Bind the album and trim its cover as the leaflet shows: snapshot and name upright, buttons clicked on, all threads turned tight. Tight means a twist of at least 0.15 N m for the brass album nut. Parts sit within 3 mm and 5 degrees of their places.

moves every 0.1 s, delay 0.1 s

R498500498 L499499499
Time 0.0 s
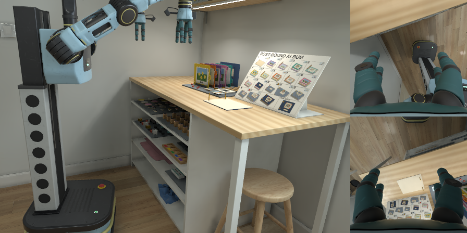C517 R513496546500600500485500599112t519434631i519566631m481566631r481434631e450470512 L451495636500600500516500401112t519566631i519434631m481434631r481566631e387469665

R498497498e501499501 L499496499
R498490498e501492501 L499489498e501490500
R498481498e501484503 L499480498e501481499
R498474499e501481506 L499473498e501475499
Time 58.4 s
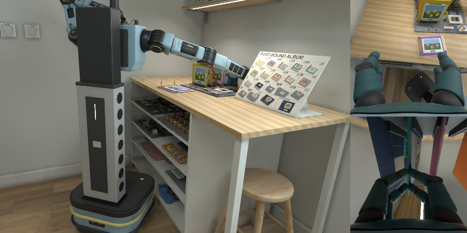C517 R600544682480505598402500479000t518493630i519505630m481505630r481493631e547516595 L447505662559573535551500414112t519566631i519434631m481434631r481566631e342448658

R501474495
R501455493
R499441492
R496432493
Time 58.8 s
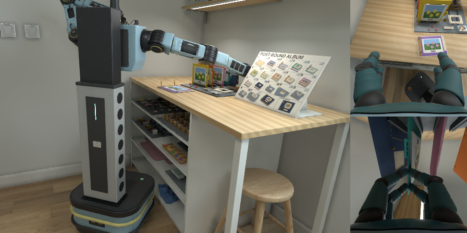C517 R600537682479506598402500479000t518494630i519505630m481505629r481494630e548512591 L447505662558573535551500414112t519566631i519434631m481434631r481566631e341448658

R495428494
R494427495
R491428495500499501500t500525484i500464470
R479438498497497504500
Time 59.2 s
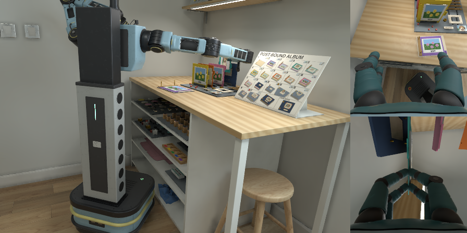C517 R599513680480506598402500480000t518494629i519505630m481505629r481494630e549501579 L447505662558573535551500414112t519566631i519434631m481434631r481566631e342448658

R466451500493495509500
R454469503489494512500
R448482505488493514500
R452492505489493513500
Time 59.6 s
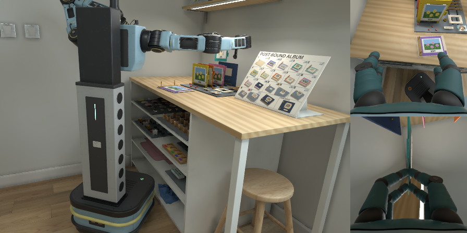C517 R591499680476511596403491477000t518494630i519505630m481505629r481494630e549498574 L447505662558573535551500414112t519566631i519434631m481434631r481566631e342448658

R461496504491494511500
R476498502494496507500
R487499501
hold
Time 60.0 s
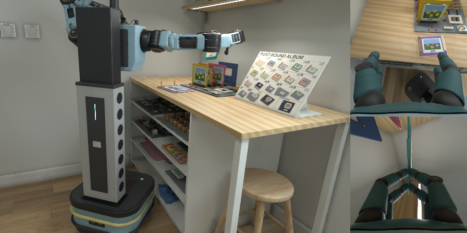C517 R578497682468518593407475473000t518494630i519505630m481505629r481494630e548496571 L447505662558573535551500414112t519566631i519434631m481434631r481566631e342448658

hold
R498499499500499500500
R498499499
hold
B500500499
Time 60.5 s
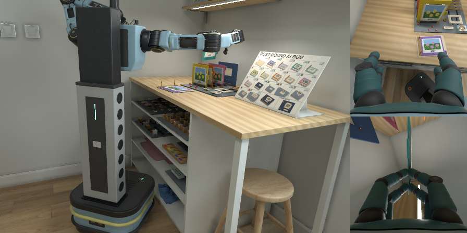C517 R577497682467518593407475472000t518494630i519505630m481505629r481494630e548496571 L447505662559573535551500414112t519566631i519434631m481434631r481566631e342448658

B499501492
B497502480
B495503466
B494504453
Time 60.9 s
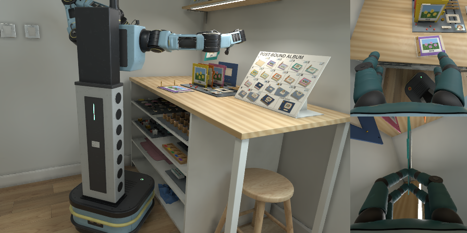C517 R581498672472518594406475477000t518494630i519505630m481505629r481494630e546496563 L450505660560573532546500411112t519566631i519434631m481434631r481566631e345448662

B492506442
B491507434
B491507429
B491507427
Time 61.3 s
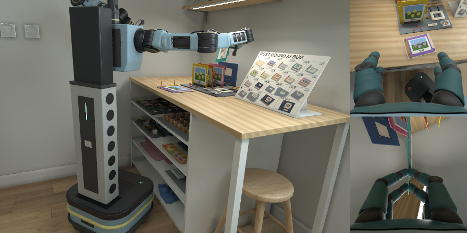C517 R591497636491518598403475496000t518494630i519505630m481505629r481494630e535496536 L460505649565573519528500404112t519566631i519434631m481434631r481566631e357448672

B490507429
Ri500464469m500465473r500537468 B491507434
B492506442
B494504452
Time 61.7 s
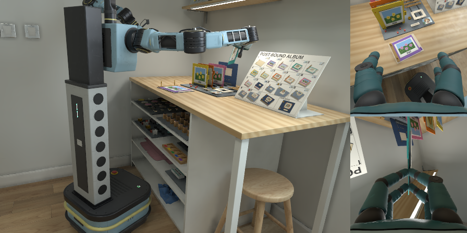C517 R594497597511518598404475515000t518494630i519505630m481505630r481494630e519496511 L468505637568573506508500400112t519566631i519434631m481434631r481566631e372448680

B495503465
B497502479
hold
hold
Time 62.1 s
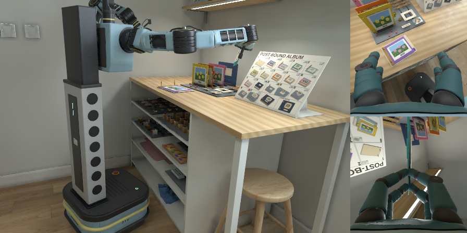C517 R593497584518518597406475522000t518494630i519505630m481505630r481494630e512496503 L471505632568573501501500400112t519566631i519434631m481434631r481566631e378448682

hold
hold
hold
R491503505499498504500
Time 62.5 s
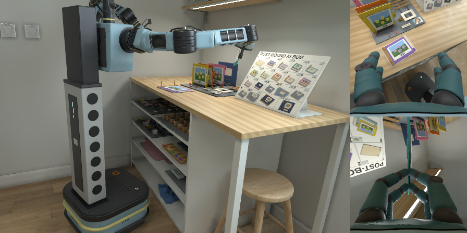C517 R593497584518518597406475522000t518494630i519505630m481505630r481494630e512496503 L471505632568573501501500400112t519566631i519434631m481434631r481566631e378448682

R483509512498497508500
R473516521497495513500
R466521527496493517500
R461524530496492520500t500524485
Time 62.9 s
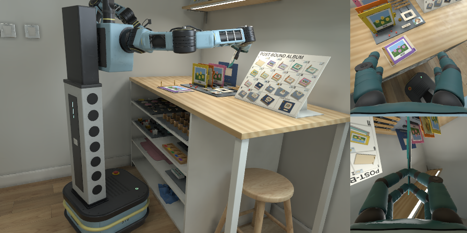C517 R586502590511522597409464519000t518494630i519505630m481505630r481494630e512496503 L471505632568573501501500400112t519566631i519434631m481434631r481566631e378448682

R459526531495491522500
R458527532495491522500
R457527532495490523500
R457527533495490523500
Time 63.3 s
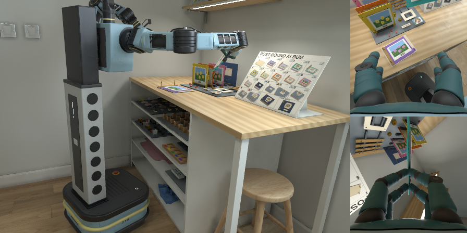C517 R575510599498528596417446513000t518494630i519505630m481505630r481494630e512497503 L471505632568573501501500400112t519566631i519434631m481434631r481566631e378448682

R457527533495491522500
R457527533495491522500
R457527533495491522500
R458527533495490522500
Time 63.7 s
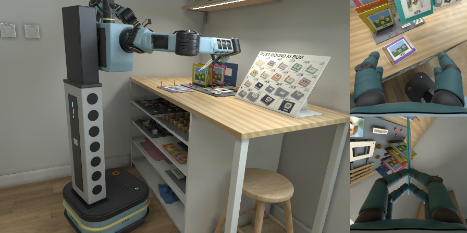C517 R560520611479530593434425509000t518494630i519505630m481505630r481494630e516500507 L471505632568573501501500400112t519566631i519434631m481434631r481566631e378448682

R458528533495490522500
R458528533495491522500
R457528532494491522500
R457527532494491522500
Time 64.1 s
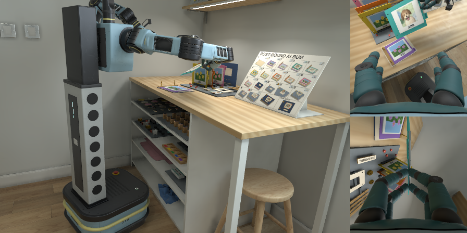C517 R548528620464528589451413507000t518494630i519505630m481505630r481494630e519504512 L471505632568573501501500400112t519566631i519434631m481434631r481566631e378448682

R457528533495491523500e512517528
R457528533495491523500
R458528533495491522500
R461531530495492520500
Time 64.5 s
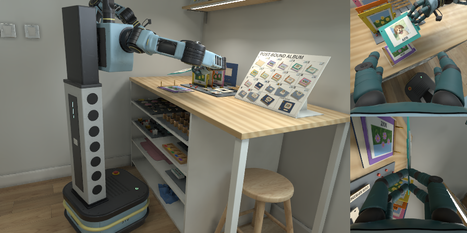C517 R535537631449521583474404508000t518494630i519505630m481505630r481494630e523509520 L471505632568573501501500400112t519566631i519434631m481434631r481566631e378448682

R466534526496493517500
R476534517497495512500
R486530509i500463468r500537467
R493521503
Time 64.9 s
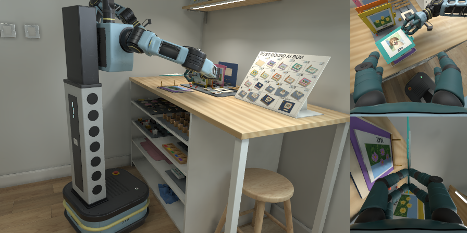C517 R525548639439514578491401511000t518494630i519505630m481505630r481494630e525517530 L471505633568573501501500400112t519566631i519434631m481434631r481566631e378448682

hold
R498504500
hold
hold
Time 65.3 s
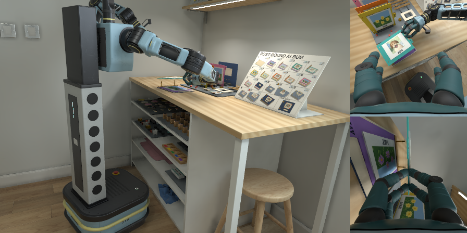C517 R524552639439514578492401511000t518494630i519505630m481505630r481494630e524519532 L471505632568573501501500400112t519566631i519434631m481434631r481566631e378448682

hold
hold
hold
hold
R500499499
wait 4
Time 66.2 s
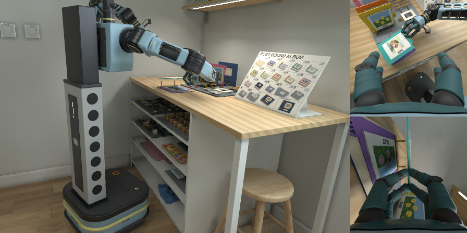C517 R524552639439514578492401511000t518494630i519505630m481505630r481494630e524519532 L471505632568573501501500400112t519566631i519434631m481434631r481566631e378448682

R499503498499501500500
R500506495498502500500
R500509495498502500500t500523486m500465473
R500510496498502500500
R500511498498501499500
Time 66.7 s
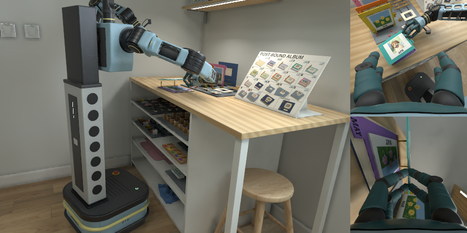C517 R525554638440516579492401513000t518494630i519505630m481505630r481494630e524519531 L471505632568573501501500400112t519566631i519434631m481434631r481566631e378448682

R499512500497501498500
R498513501493500495500
R497514502489500492500
R497513501485500489500
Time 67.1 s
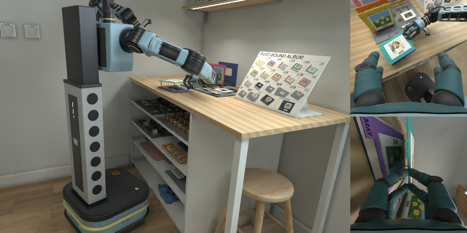C517 R524559638441523578488403519000t518494630i519505630m481505630r481494630e524519531 L471505632568573501501500400112t519566631i519434631m481434631r481566631e378448682

R498511501482500487500
R499509500481500487500
R500508500481500487500t500525485r500539465
R500506500483500489500
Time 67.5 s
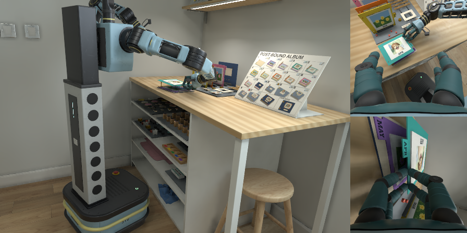C517 R524563638445544571476410537000t518494630i519499626m481502628r481496629e526514532 L471505632568573501501500400112t519566631i519434631m481434631r481566631e378448682

R500503500487500491500t500526482i500471476m500467472r500534471
R500501499492500494500t500527482
R499500499r500535471
hold
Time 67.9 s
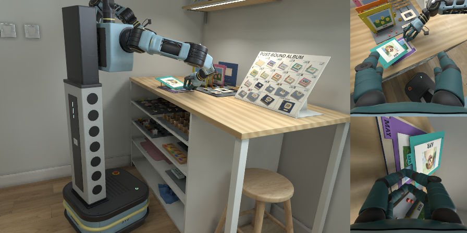C517 R525564638449555566470417546000t518493631i519499626m481503629r481495630e527512532 L471505632568573501501500400112t519566631i519434631m481434631r481566631e378448682

Rr500536470
Rt501526483i500474479m500470475r500534473
Rt501520488i500481486m500477483r500527481
R499499500501500500500t500514492i500489492m500485490r500518488
R499498500504500502500t500507496i500497498m500494496r500509494
R499497500507501505500t500501499i500506502m500503500r500499499
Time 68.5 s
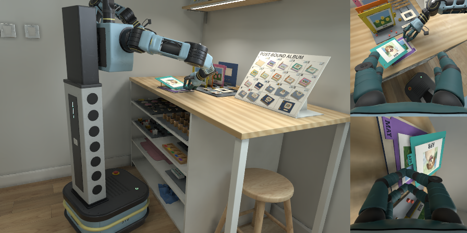C517 R525564638449556566469417547000t518492631i519501626m481504628r481493630e527511532 L471505632568573501501500400112t519566631i519434631m481434631r481566631e378448682

R499495500511500508500t500500499i500506502m500503500
R499494500514500510500
R499493500516500511500t500500501i500506503m500504502r500498502
R499492500516500511500
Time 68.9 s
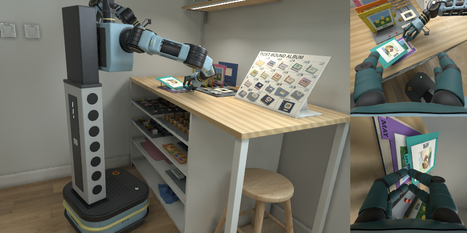C517 R524562638445543572477410536000t518492630i519507628m481507629r481492630e526515531 L471505632568573501501500400112t519566631i519434631m481434631r481566631e378448682

R499489500515500510500t500501501i500503502r500499501
R499485500512501508500t500503500i500500501m500500501r500502500
R499481499510501507500i500499501m500499501r500504500
R500477498508500505500t500502500i500502500m500502500
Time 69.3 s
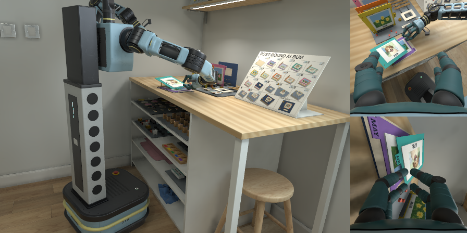C517 R524559638442527577486404523002t518492631i519510631m481510631r481491631e525518531 L471505632568573501501500400112t519566631i519434631m481434631r481566631e378448682

R500477498506500504500t500506497i500493496m500493496r500508496
R500479498505500503500t500516490i500476486m500476486r500523485
R499485499t500524483i500464474m500464474r500534473
Rt500518488i500471481m500472481r500527480
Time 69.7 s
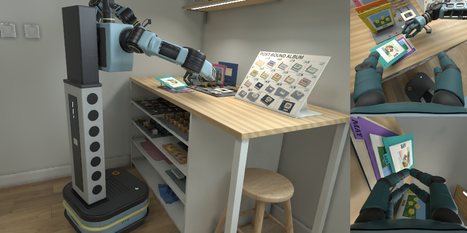C517 R525552638441518579491402516000t518497630i519508629m481507629r481496629e524518529 L471505632568573501501500400112t519566631i519434631m481434631r481566631e378448682

R499496500501500501500t500511493i500480488m500481488r500518488
R499498500t500505498i500490495m500490495r500509495
Rt500498501i500500499m500500499r500499500
Rt500498501i500501500m500502500r500498500
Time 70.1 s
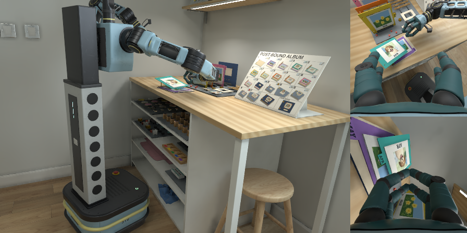C517 R525550638441516579492401514000t518496629i519508629m481507629r481495629e524517529 L471505632568573501501500400112t519566631i519434631m481434631r481566631e378448682

R499499499501500500500t500498500i500501500 L500500500499500500500t500494500i500506500m500506500r500494500
R503496494503499501500t500496500i500503500m500503500r500496500 L506500503496499500500t500488500i500512500m500512500r500488500
R508493489504499502500t500489501i500508501m500509501r500490501 L514501506491499501500t500488500i500512500m500512500r500488500
R512491485506499503500t500486502i500511502m500511502r500487502 L524502510485498501500t500489500i500511500m500511500r500489500
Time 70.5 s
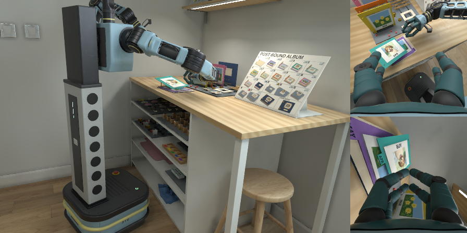C517 R525549637441515579492401513002t518492630i519510629m481510629r481492630e524518528 L472505633568573499502498400099t519557631i519442631m481442631r481558631e379449683

R514490483507499504500t500490501 L530503514480498501500t500489500i500511500m500511500r500489500
R513490483507499504500i500504501 L533506520477497501500t500489500i500511500m500511500r500489500
R512491485506499504500m500502500r500498500 L533509525475497501500t500489500i500511500m500511500r500489500
R507493489505499503500 L530513532475497501500t500489500i500511500m500511500r500489500
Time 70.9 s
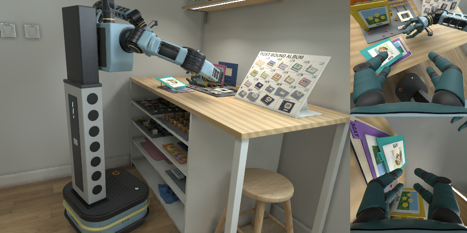C517 R529547632440508579496400506023t518481631i519519631m481519631r481481631e523518527 L480506636567574488504480402076t519545631i519453631m481453631r481547631e383454688

R503496494503499501500t500501500m500499500 L526517538475496501500t500489500i500511500m500511500r500489500
Ri500499500m500499500r500501500 L520521543475496501500t500488500i500511500m500511500r500489500
L514525547474496501500t500488500i500512500m500512500r500488500
Rt500501500m500499500 L507529549474496501500t500487500i500512500m500512500r500488500
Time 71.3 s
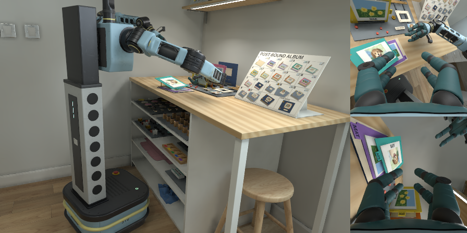C517 R531545629439503579498400502022t518481631i519519631m481519631r481481631e523518527 L490512648565568468509451413046t519529631i519467632m481467632r481533632e384472698

Ri500499500r500501500 L500532550475496501500t500494500i500513500m500513500r500487500
L493534550475496501500t500494499i500506499m500506499r500494499
L487535549475497501500i500506499m500506499r500494499
L481535546475497502500t500495499i500505498m500505498r500495498
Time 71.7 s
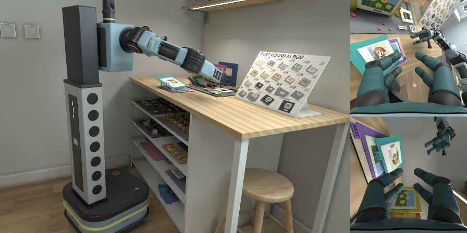C517 R531545629439503579498400502020t518482631i519518631m481518631r481482631e523518527 L491522664566558452513429431024t519519631i519479631m481479631r481521631e378489703

L477534544475497502500t500491497i500514495m500514495r500486495e478537501
L473531541475496501500t500498499i500505499m500505499r500495499e477532498
L470530536475496501500t500493497i500512496m500512496r500488496e480528497
L473533529478497501500t500504502i500495503m500495503r500505503
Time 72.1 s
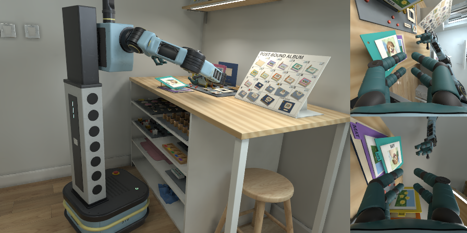C517 R531545629439503579498400502020t518482631i519518631m481518631r481482631e523518527 L484532678566545440517413454009t519513629i519488628m481488628r481512628e371500703

L478536521481498501500
L488538511487499501500
L497537502
L503533496
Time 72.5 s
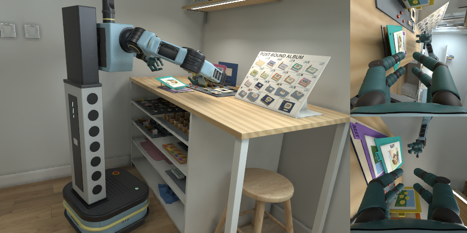C517 R531545629439503579498400502020t518482631i519518631m481518631r481482631e523518527 L478544684567533434519406473016t519516631i519484631m481484631r481516631e369508702

L505528494t500501500
L503519495500499500500
hold
hold
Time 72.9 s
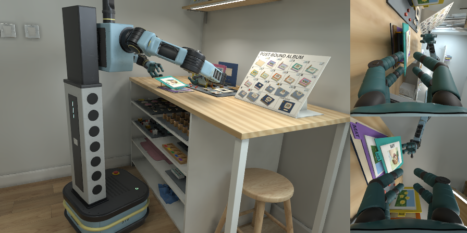C517 R531545629439503579498400502020t518482631i519518631m481518631r481482631e523518527 L479552683567532433520405474017t519517631i519483631m481483631r481517631e371511702

hold
hold
L505502494
L510505489
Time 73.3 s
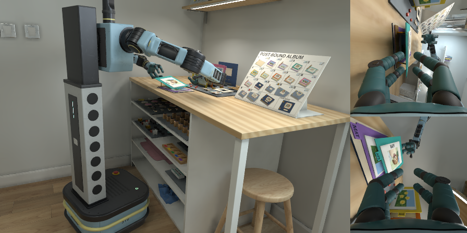C517 R531545629439503579498400502020t518482631i519518631m481518631r481482631e523518527 L479553683567532434520405474018t519517631i519483631m481483631r481517631e371511702

L515507485
L517508483
L518508482
L518508481501500500500e518504500
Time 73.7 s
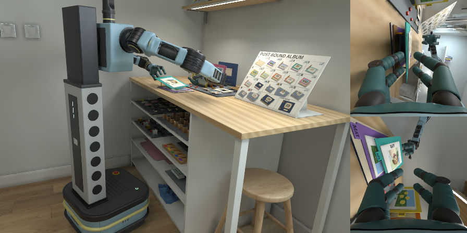C517 R531545629439503579498400502020t518482631i519518631m481518631r481482631e523518527 L484555678567532433520405474018t519517631i519483631m481483631r481517631e375513702

L517508482e519503500
L515507484
L510505489
L505502494
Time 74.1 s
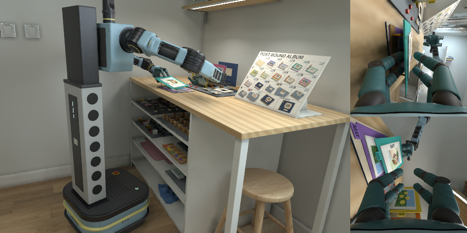C517 R531545629439503579498400502020t518482631i519518631m481518631r481482631e523518527 L490558672567533433520406473018t519517631i519483631m481483631r481517631e381514702

hold
hold
hold
Lt500495500i500505500m500505500r500495500
hold
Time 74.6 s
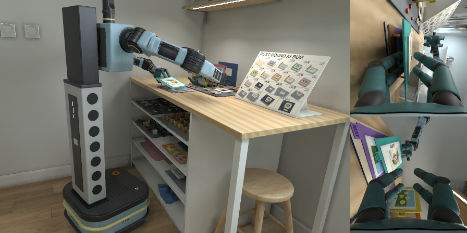C517 R531545629439503579498400502020t518482631i519518631m481518631r481482631e523518527 L491558672567533434520406473016t519516631i519484631m481484631r481516631e382514702

Lt500495500i500505500m500505500r500495500
Lt500495500i500505500m500505500r500495500
Lt500495500i500505500m500505500r500495500
Lt500495500i500506500m500506500r500495500
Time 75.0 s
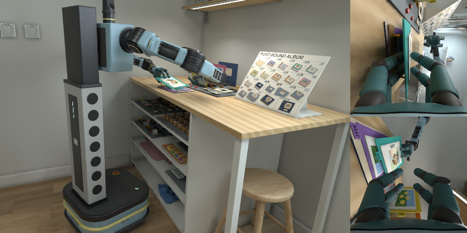C517 R531545629439503579498400502020t518482631i519518631m481518631r481482631e523518527 L491558672567533434520406473003t519509631i519490631m481490631r481510631e382514702

Lt500497500i500501500m500501500r500499500
Lt500490495i500517491m500517491r500483491
Lt500480488i500532479m500531479r500468479
Lt500473481i500541466m500540467r500460467
Li500539467m500539468r500461468
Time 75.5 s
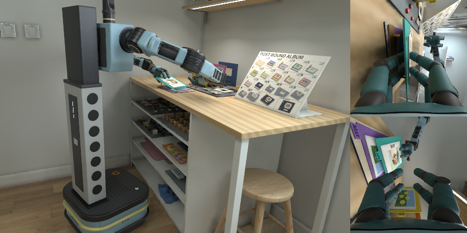C517 R531545629439503579498400502020t518482631i519518631m481518631r481482631e523518527 L491558672567533434520406473000t519506630i519492631m481493631r481507631e382514702

Lt500475483i500539468r500462469
L499496500
L499490499
L500483498499501499500
L501479497497502498500
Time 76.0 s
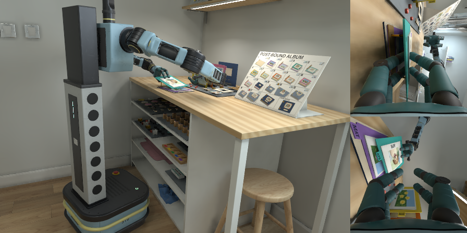C517 R531545629439503579498400502020t518482631i519518631m481518631r481482631e523518527 L491557672567533434520406473000t519506630i519492631m481493631r481507630e381513702

L505479493494504496500
L509482489490507494500
L512485485487509492500
L514487482485510490500
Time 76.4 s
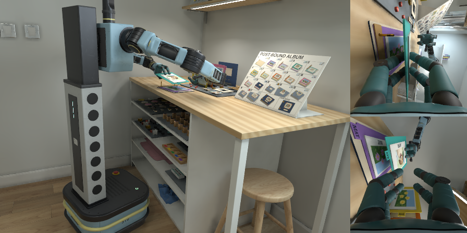C517 R531545629439503579498400502020t518482631i519518631m481518631r481482631e523518527 L492551670566527430516404478000t519506630i519492631m481493631r481507630e383514702

L513489483485509490500
L510492485487508491500
L507494489491506494500
hold
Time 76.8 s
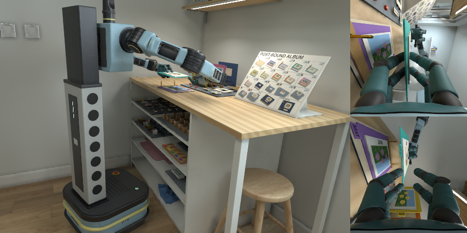C517 R531545629439503579498400502020t518482631i519518631m481518631r481482631e523518527 L497547664558508419504400493000t519506630i519492631m481493631r481507630e392521698

hold
L499499499499500499500
hold
hold
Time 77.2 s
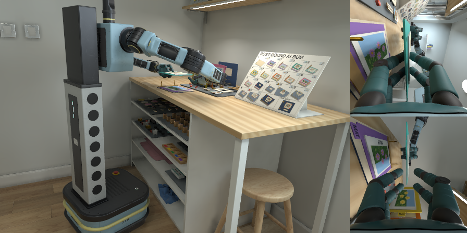C517 R531545629439503579498400502020t518482631i519518631m481518631r481482631e523518527 L498546663557504418502400496000t519506630i519492631m481493631r481507630e393522698

hold
R495501504500500501500
R492503509501500502500
R488503514
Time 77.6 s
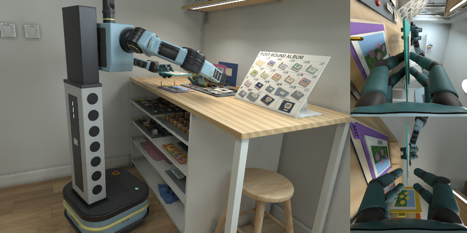C517 R530545630438502579499400502020t518482631i519518631m481518631r481482631e523519527 L498546663557504418502400496000t519506630i519492631m481493631r481507630e393522698

R486502516501500502500
R485501518
R484500518
R485500517
